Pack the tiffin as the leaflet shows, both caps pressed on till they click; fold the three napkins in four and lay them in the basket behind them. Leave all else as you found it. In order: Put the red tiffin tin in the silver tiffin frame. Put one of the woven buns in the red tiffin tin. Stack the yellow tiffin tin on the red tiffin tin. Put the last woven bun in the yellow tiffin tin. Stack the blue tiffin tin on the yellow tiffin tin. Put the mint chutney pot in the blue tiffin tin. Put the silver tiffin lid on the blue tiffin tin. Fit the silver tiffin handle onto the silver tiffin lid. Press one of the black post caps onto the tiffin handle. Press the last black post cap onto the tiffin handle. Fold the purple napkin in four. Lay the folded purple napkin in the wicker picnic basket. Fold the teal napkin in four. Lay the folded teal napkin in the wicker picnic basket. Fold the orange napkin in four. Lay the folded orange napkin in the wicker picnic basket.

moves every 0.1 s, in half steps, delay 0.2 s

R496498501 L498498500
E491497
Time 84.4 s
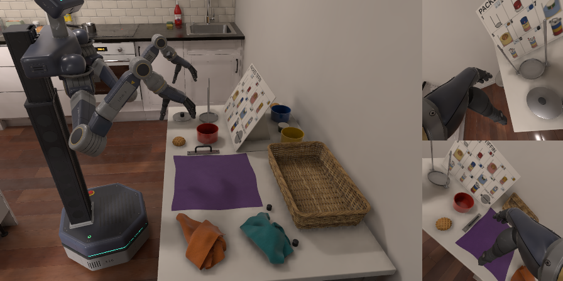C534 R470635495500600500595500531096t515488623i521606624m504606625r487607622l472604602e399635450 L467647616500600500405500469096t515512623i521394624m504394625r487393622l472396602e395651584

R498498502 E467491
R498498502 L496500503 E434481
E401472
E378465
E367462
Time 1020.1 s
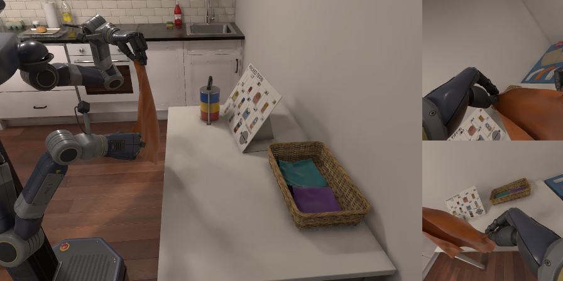C534 R445623438507549587600500492000t515545624i525549625m503546624r490543556l478542551e376663369 L444580487556575466436566539000t515464626i522451625m508452626r490457556l478458551e388621560

R503474482482496476500 L496512504498496498500
R501476484482496476500 L496514506
R501476486480498476500 L496516506500496498500
R501476486480498476500 L496518506500496498500
R499478488482496476500e506482478 L496520506500496500500
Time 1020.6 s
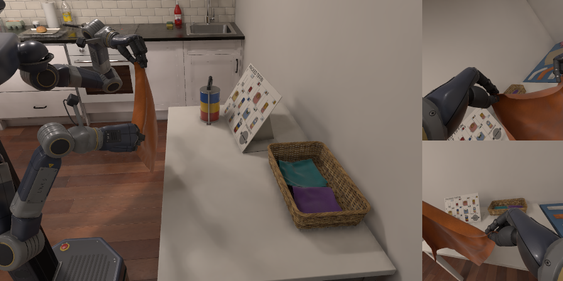C534 R446617432516562577597477498000t515546624i526549625m503546624r490543556l478542551e381658364 L444583489558574467435567537000t515464626i522451625m508452626r490457556l478458551e386626560

R499482490482496476500 L496520504500496500500
R499484490480496476500 L496520504498496498500
R499484492480496476500 L498520504
R499486494482496476500 L498522504500496498500
R498488496482496476500 L496524504
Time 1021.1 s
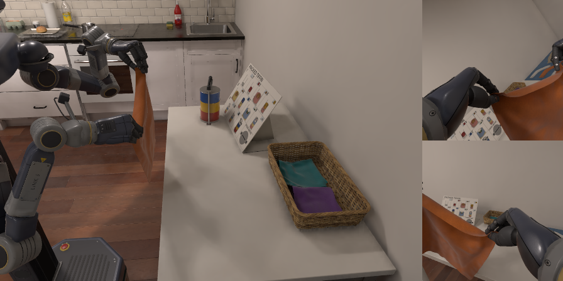C534 R447612429529571565590457507000t515546624i526550625m503546624r490543556l478542551e382653359 L444588490560573469435568534000t515464626i522451625m508452626r490457556l478458551e382632559

R498488496480496476500 L494526503498496498500
R498490496480496476500 L496526502
R498492498482496476500 L496528502500496498500
R496492498482496476500 L496530502500496500500e475530492
R496494498480496476500 L496534502498496500500
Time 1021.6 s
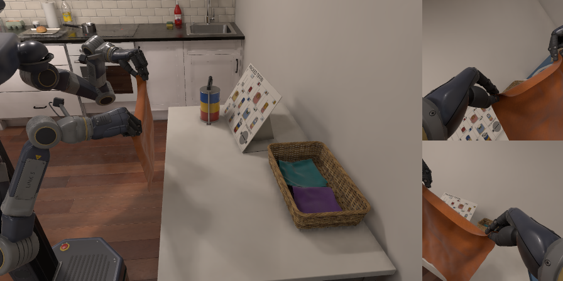C534 R448609427543574552578440520000t515546623i526550625m502546624r490543556l478542551e382652356 L443595491563572470435569531000t515464626i522451625m508453626r490457556l478458551e377641557

R496494500480498478500 L496536502
R496496500484498481500 L498532502500498498500
R498496500487498485500 L498526502500498498500
R498498500493498489500 L496518500
R498498500495498494500 L498510500500498500500
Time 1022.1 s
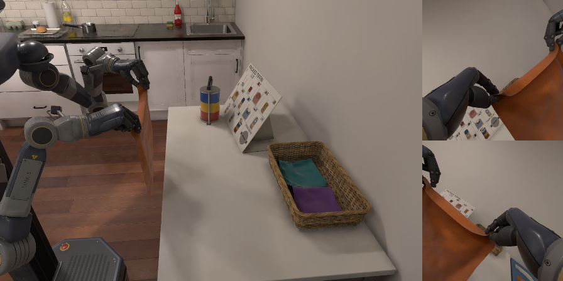C534 R448608426557572541563431534000t515546623i526550625m502546624r490543556l478542551e380652356 L443605492564571471435570529000t515464626i522450625m508453626r490457556l478458551e369651552

L498504500
hold
hold
hold
hold
